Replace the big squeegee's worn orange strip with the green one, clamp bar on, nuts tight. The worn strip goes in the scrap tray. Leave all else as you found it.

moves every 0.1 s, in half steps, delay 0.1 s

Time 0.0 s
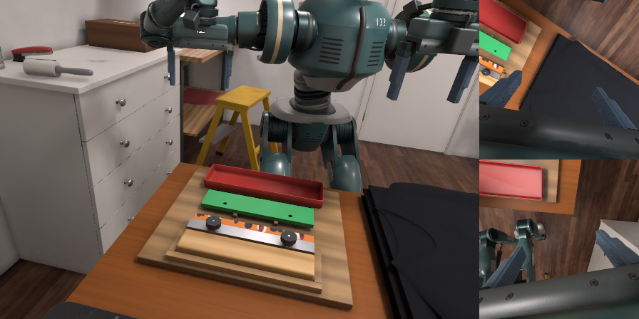C527 R478549431500600500401500489110e442526487 L584536390501600500599499511110e645493432

hold
B502498498
B505493492
B511486483
B516479475
B521474469
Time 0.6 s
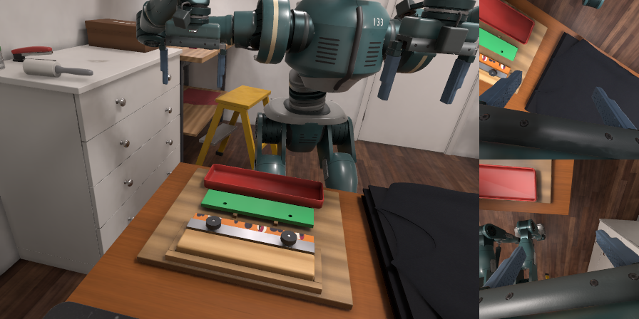C527 R472549431500600500400500492110e439526487 L577536386500600500600500508110e640493428

B524469463
B526466459
B527464457
B527463457
B526465459
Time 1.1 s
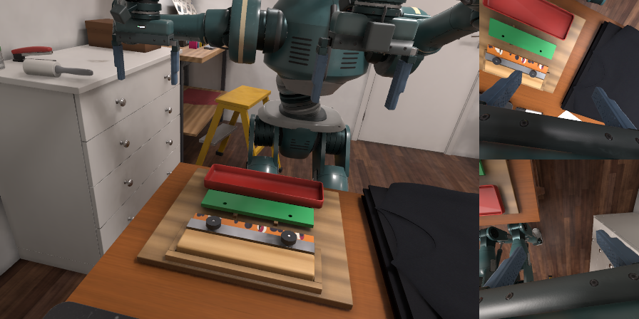C527 R446549431500600500400500507110e422526492 L543536373501600500600499494110e613493406

B524468461
B521472466
B517477473
B513484480
B508491488
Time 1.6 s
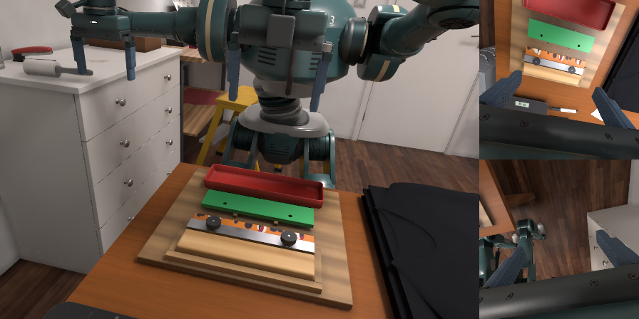C527 R423549435500600500402500519110e406526499 L512536365501600500598499481110e584493388

hold
hold
hold
hold
hold
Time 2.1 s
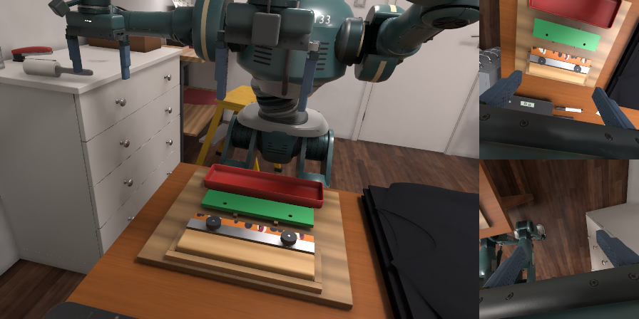C527 R421549436500600500402500520110e403526501 L509536365501600500598499480110e580493386

L507520493500508500460
L519544487500516500460
L529570479500524500460
L534584474500530500460
L538592473500532500460
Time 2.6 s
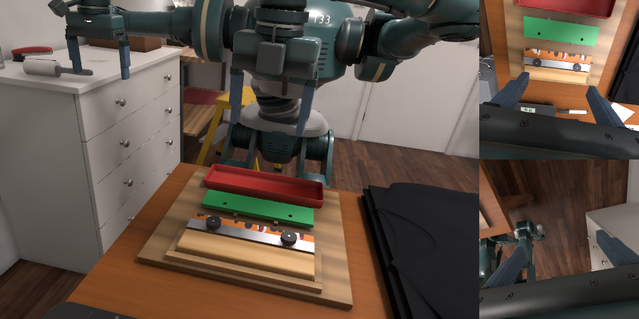C527 R421549436500600500402500520110e403526501 L513547361500600500594499467085e583498384

L538594471500534500460
L538594471500534500463
L536590472500532500500
L533586476500528500500
L526578481500522500500
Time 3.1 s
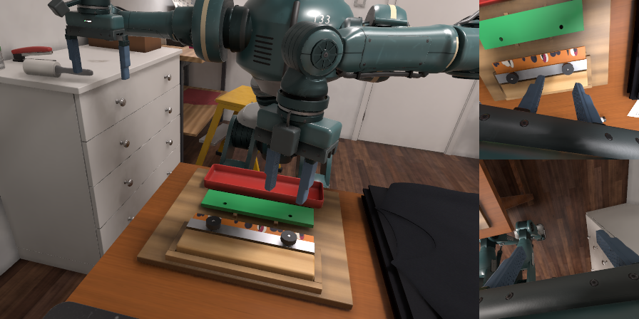C527 R421549436500600500402500520110e403526501 L523571354500600500580500440040e592511381

L516564489500514500500
L507550495
L502528498
hold
hold
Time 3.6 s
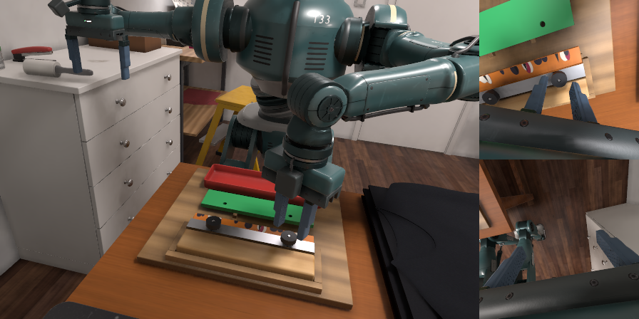C527 R421549436500600500402500520110e403526501 L526584352500600500575500434035e595519380

hold
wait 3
R500502500500504498500
R498506498498506498500
R498508498499508496500
R498508498499510496500e502512502
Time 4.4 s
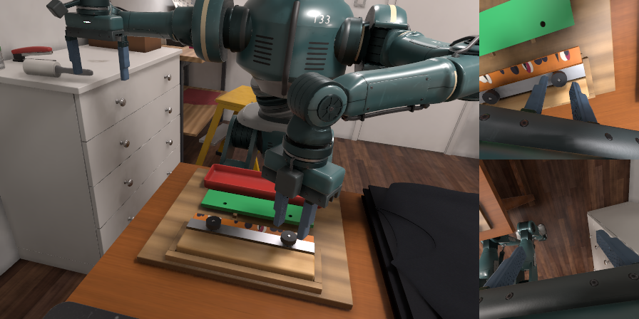C527 R421550436501600500403502523110e403527501 L526584352500600500575500434035e595519380

R498510498499512494500e502516500
R499514496499514494500e502518500
R501516494500516492500e502518500
R502518492500518492500e502520498
R504520489498518489500e503524496
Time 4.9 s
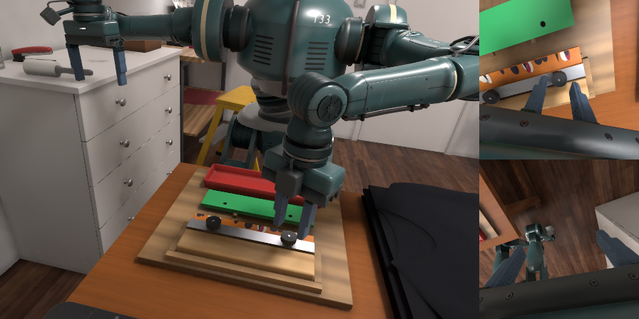C527 R421553435508600499407508535110e404530501 L526584352500600500575500434035e595519380

R507522487498520487500e503528494
R507522485500520488500e503532494 Le500492502
R510524482500520488500e503530486
R514526478501520486500e503530484
R518528473501520486500e503534482
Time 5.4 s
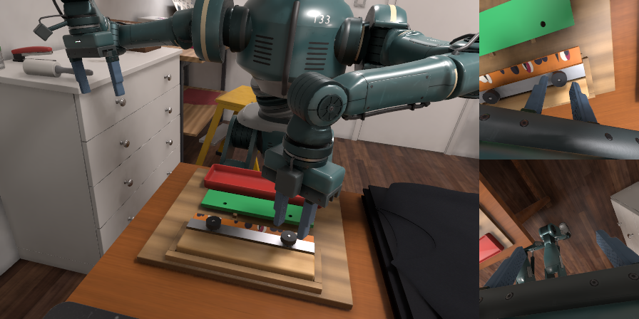C527 R423559430518598496416518551110e405537499 L526584352500600500575500434035e595518380

R522526470501520484500e505534476
R527526467501518484500e505534473
R530526463503518484500e505532466
R535524458505516487500e504530460
R539520457504514489500e505528454
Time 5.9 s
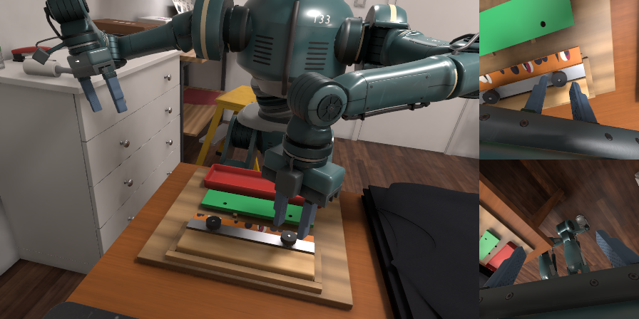C527 R430566421531595494429527565110e406546493 L526584352500600500575500434035e595518380

R544518454504512489500e506526450
R546516452506512489500e504520448
R548512450506510491500e505514444
R550510453507508495500e505508442
R552508453507506497500e506502440
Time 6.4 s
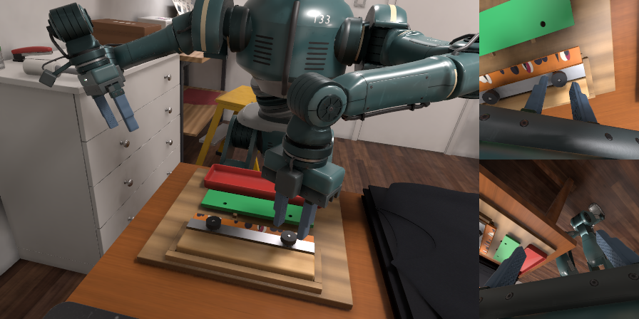C527 R442570409539592496438529573110e407552479 L526584352500600500575500434035e595518380

R552504453506506499500e504494440
R549502457506506501500e506490440
R547500460507506505500e506486440
R544498462507506507500e506478440
R539498465506506509500e507474444
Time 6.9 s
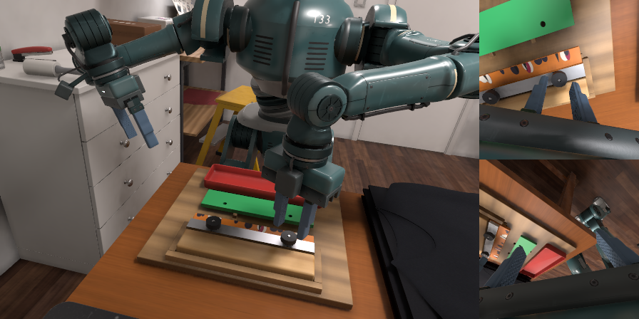C527 R455571397536593501442522578110e408550462 L526584352500600500575500434035e595518380

R537496468504506511500e508470447
R530496471504506513500e507466453
R526496472503508515500e507462454
R521496474503508517500e508460457
R517496477501508516500e507462465
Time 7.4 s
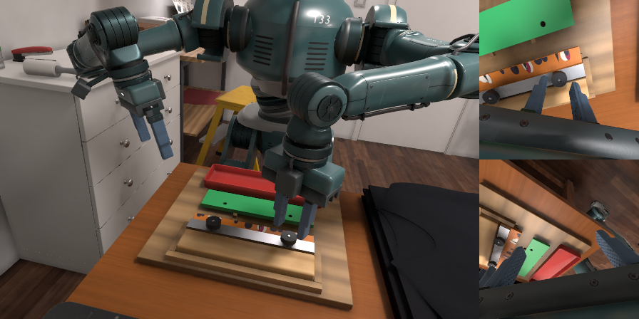C527 R464570389524597503444512582110e410542449 L526584352500600500575500434035e595518380

R510494480499508516500e508462469
R506494481499508514500e507462473
R503494482499508514500e507464477
R501496486499506514500e506464481
R498496487499506514500e508466481
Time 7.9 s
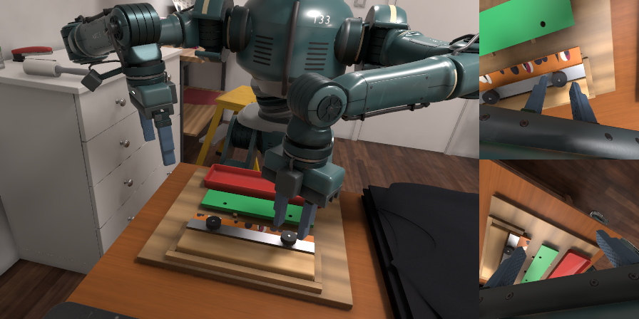C527 R466569384510599502449504586110e413532440 L526584352500600500575500434035e595519380

R496496489498506512500e504474489
R496496491498506510500e504478491
R497496493499504506500e504482493
R499496496499504504500e503486494
R498498498499502504500
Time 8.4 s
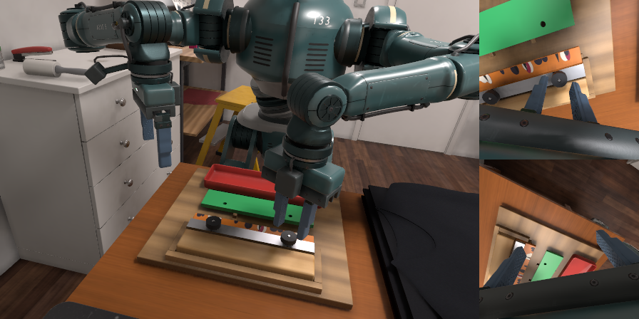C527 R465568381502600500453501588110e414525437 L526584352500600500575500434035e595519380

R498498498
hold
hold
L500502500
L500512500
L500524500
